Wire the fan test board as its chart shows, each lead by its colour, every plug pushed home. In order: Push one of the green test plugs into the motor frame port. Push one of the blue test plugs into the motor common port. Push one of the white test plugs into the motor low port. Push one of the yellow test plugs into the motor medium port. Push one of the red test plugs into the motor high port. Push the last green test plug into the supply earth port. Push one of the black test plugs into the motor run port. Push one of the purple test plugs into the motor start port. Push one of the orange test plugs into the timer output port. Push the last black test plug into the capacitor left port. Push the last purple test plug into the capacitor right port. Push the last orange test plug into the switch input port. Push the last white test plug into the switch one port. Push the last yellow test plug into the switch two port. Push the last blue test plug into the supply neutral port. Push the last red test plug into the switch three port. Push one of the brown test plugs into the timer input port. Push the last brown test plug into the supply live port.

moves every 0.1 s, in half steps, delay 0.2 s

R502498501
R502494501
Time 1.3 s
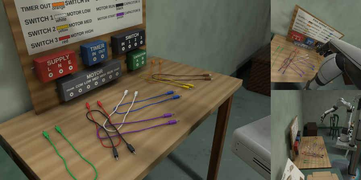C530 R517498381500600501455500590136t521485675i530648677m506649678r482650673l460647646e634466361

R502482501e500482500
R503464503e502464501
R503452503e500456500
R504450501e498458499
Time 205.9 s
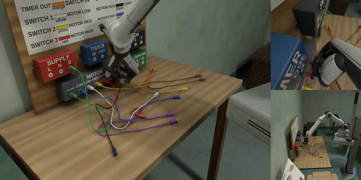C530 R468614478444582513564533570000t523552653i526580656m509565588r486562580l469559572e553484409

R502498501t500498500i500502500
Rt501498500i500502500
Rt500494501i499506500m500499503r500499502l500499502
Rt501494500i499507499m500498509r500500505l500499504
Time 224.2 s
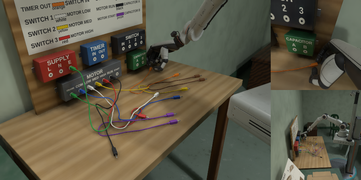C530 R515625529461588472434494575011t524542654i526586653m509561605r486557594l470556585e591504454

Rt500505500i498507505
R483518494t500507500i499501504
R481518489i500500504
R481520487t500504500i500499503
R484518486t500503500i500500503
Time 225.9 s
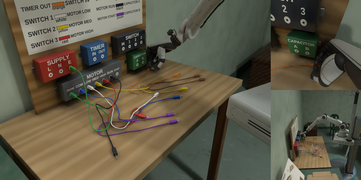C530 R513625527465588467431499573000t525554653i528570651m509562600r486557590l470556581e590505453

R514512484t503518491i503486493m500500496r500501496l501501497
R510514489t503519491i503485492m500500496r500501496l500501497
R505514491m500500496r500501496l500501497
Rt503519490m500501496r500501496l500501497
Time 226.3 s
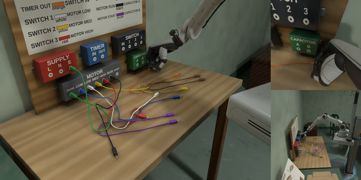C530 R515625525464588468432499573000t524555653i528570653m510562595r486558585l470557576e591502453

Rr500501497
Rt503517491i503487493m500501497r500501497l500501498
Rt502512493i502491495m500501496r500501496l500501497
Rt501507496i501496498m500501496
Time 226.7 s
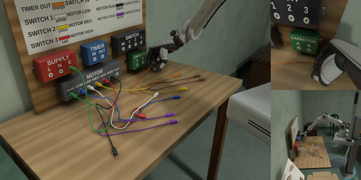C530 R516625525464588467432499573000t524555653i528570653m510563590r486559580l469559573e591502453

R501498498500500500500t501502498i501500500m500501496r499501497l499501497
Rt500498500i500505503m500502498r499502499l499501499
Rt500498500m499500503r499502502l501500502
Rm499499507r500500505l502498505
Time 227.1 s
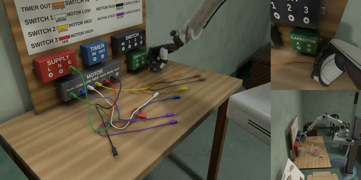C530 R516625525464588468432499573000t524554653i528571653m510564585r486560576l468560569e591502453

Rm500498508r500499506l502497506
Rt502509496i501494497m500499507r501499506l501498505
R501504498t501507497i500496498m500499505r500499503l501498503
R501512496498500499500t500499500i499505501m500499506r500499503l501498503
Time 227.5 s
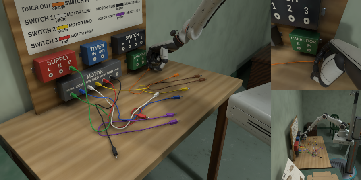C530 R516625525464588467432499573000t524553653i528573654m509563593r486560582l469558575e591502453

R502514494t500489502i498516503m500500508r500499503l501497504
R503514497499500497500t500487503i498520504m500500508r500496506l501497504
Rt500491502i497521506m500499505r500497505l500500502
R501510498i496520507m500500502r500499504l500500502
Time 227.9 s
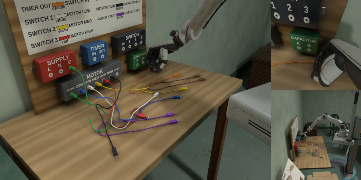C530 R515626524464587467432499573000t524549654i528575651m509562602r486558587l470555579e591503453

Ri496517508m500500501l501500502
Ri495515508r500501502l501500502
Rt500501500i495515508l500501502
R503514499t500508500i498505505r499501501l500501502
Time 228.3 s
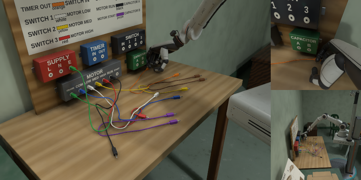C530 R516625524464588468432499573010t524543655i526586652m509562605r486556592l470554582e591503453

R506516502t500507500i499502504
R508518503
Rt500503500i499501503
Ri499501504
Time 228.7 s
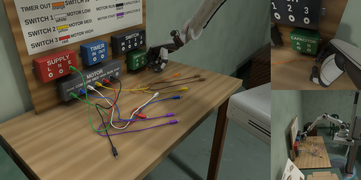C530 R516625525464588468431499573002t524549655i526584653m509562605r486557594l470555584e591503453

R506514496t500502500
Rt500503500i499502504
Rt500504500i499501503
Rt500504500i499500503
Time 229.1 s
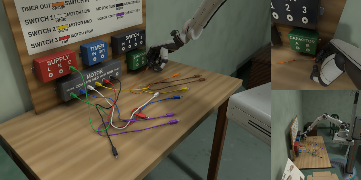C530 R516625526464588468432499573000t524552655i526582654m509562605r486557594l470555584e591503453

Rt500504499
Rt500504499i499500502
Rt500504500i499499502
hold
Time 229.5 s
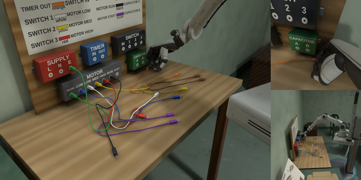C530 R516625526464588468432499573000t524557655i526581655m509562605r486557594l470555584e591503453

R505514491
R505508491i500499502
R506504487
R512504483i500498501
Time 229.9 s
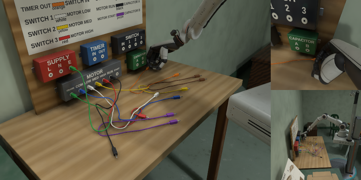C530 R516625526464588468432499573000t524559655i526579656m509562605r486557594l470555584e591503453

R515504480i500497500
R515510482i500501499
R509512486t501506497i501497497m500500498r500500498l500501499
Rt501503498i500500499m500499495r500500496l501501496
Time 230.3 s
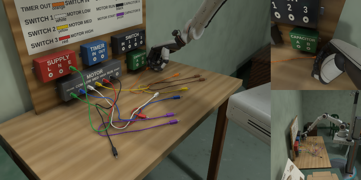C530 R519625523465588467432500573000t524559655i526578657m509562605r486557594l470555584e592500452

Rt500502499r500500496
Rm500500495r500500496l501501496
Ri500501501r500501496l500501497
Rm500501497
